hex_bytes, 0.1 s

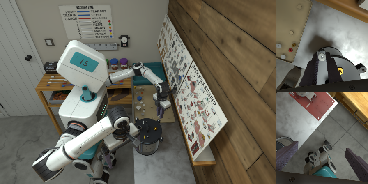R -67 702 378, 0 100 0, -81 0 -58, 128. L 148 910 792, 0 100 0, 54 0 -84, 20. Base. Camera 1997, 0 66 75, 100 1 0

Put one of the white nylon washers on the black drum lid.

8008008008008008000007FD8097FA800800800FFF800800800
